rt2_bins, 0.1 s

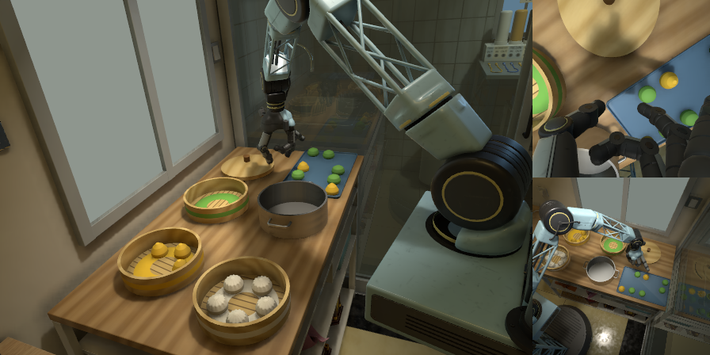R 728 -328 124, 6 -6 -100, -39 -92 3, 54, tips 0 -39 176, 30 128 154, 0 38 178, -30 -25 119. Camera 11 672 654, 55 -70 -45, -81 -58 -8

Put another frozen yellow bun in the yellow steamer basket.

0 126 109 126 127 126 129 165 128 128 128 128 128 128 128 128 128 128 128 128
